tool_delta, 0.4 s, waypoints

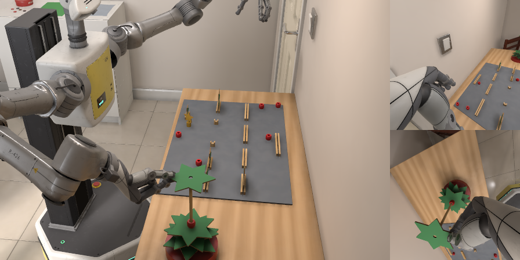R -65 643 768, 88 8 48, -7 100 -4, 0, tips 17 44 134, 18 56 136, 7 48 68, -12 46 60. L 214 543 1654, -28 91 -32, -74 0 67, 104, tips 9 10 133, 25 -112 135, 6 -113 135, -11 -113 131. Base. Camera 893, 0 55 83, 100 1 0

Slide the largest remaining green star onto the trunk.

R500570505t503528487i505472486m500500500 L500500500i500500500m500500500
